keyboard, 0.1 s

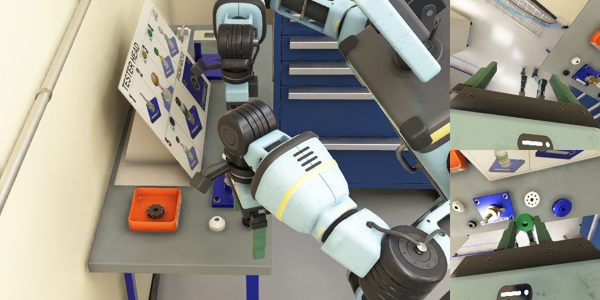R 0 970 1356, 0 100 1, 0 -1 100, 37. L 14 880 926, 0 100 0, -24 0 97, 110. Base. Camera 1091, -2 61 79, 100 3 0

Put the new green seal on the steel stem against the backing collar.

R> a4 r1 s22 x10
